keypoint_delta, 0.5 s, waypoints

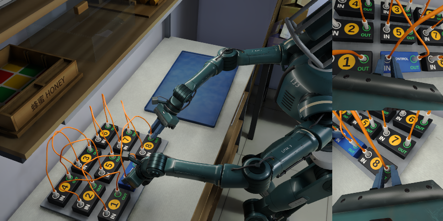R -57 996 1015, -57 77 -28, -45 -1 89, 17. L -142 1001 790, -54 76 35, 54 0 84, 17. Base. Camera 1882, 0 65 76, 100 0 0

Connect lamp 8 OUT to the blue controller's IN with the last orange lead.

R507479502504501496498501509 L509479501504502504497501492 B500500500
